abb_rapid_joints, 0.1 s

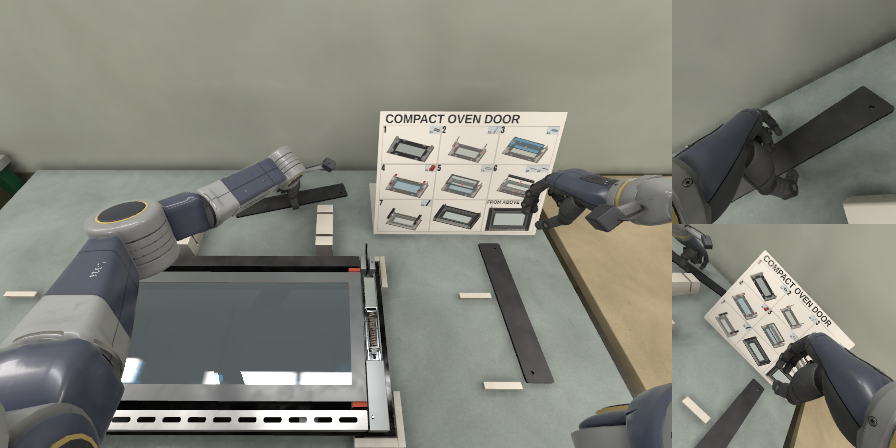R joints 94 81 -84 107 85 -52 -3, 466 -372 1031, 17 4 -98, 95 25 17, 17, tips 15 31 125, 24 63 125, 6 63 126, -10 40 66, -21 39 59. L joints 10 70 -90 41 42 -53 63, 703 119 833, 0 -1 -100, -96 -26 0, 39, tips 15 -10 115, 15 -84 116, 6 -43 74, -10 -40 66, -22 -39 60. Torso joints 599. Base. Head 0 51. Camera 110 -2 1454, 62 0 -78, 0 -100 0
T_ROB_R: MoveAbsJ [94.2,80.7,-83.7,107.2,85.5,-51.7,-3.5], vmax, fine, tool0;
T_ROB_R: g_MoveTo 17.3;
T_ROB_R: Set_thumb [14.8,30.8,124.7];
T_ROB_R: Set_index [23.7,63.0,125.3];
T_ROB_R: Set_middle [6.4,63.2,125.8];
T_ROB_R: Set_ring [-10.0,40.0,66.0];
T_ROB_R: Set_little [-21.1,39.3,59.2];
T_ROB_L: MoveAbsJ [10.4,69.5,-89.5,41.5,42.4,-53.2,63.4], vmax, fine, tool0;
T_ROB_L: g_MoveTo 38.6;
T_ROB_L: Set_thumb [15.2,-10.0,114.6];
T_ROB_L: Set_index [15.4,-84.1,115.8];
T_ROB_L: Set_middle [5.8,-43.1,74.3];
T_ROB_L: Set_ring [-10.5,-40.1,66.0];
T_ROB_L: Set_little [-21.8,-38.7,59.7];
Set_torso [598.8];
Set_base [0.0,0.0,0.0];
Set_head [0.0,51.3];

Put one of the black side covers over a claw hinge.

T_ROB_R: g_MoveTo 17.5;
T_ROB_R: Set_thumb [14.7,31.1,124.7];
T_ROB_R: Set_index [23.6,62.9,125.3];
T_ROB_R: Set_middle [6.2,64.0,125.5];
T_ROB_R: Set_ring [-10.1,40.0,65.7];
T_ROB_R: Set_little [-21.4,39.3,58.6];
T_ROB_L: MoveAbsJ [9.9,68.8,-89.5,40.3,41.9,-52.3,63.5], vmax, fine, tool0;
T_ROB_L: g_MoveTo 38.8;
T_ROB_L: Set_thumb [15.2,-9.8,114.6];
T_ROB_L: Set_middle [5.8,-43.2,74.3];
T_ROB_L: Set_ring [-10.6,-40.1,66.0];
T_ROB_L: Set_little [-21.5,-38.6,59.6];
Set_base [0.0,0.1,0.0];
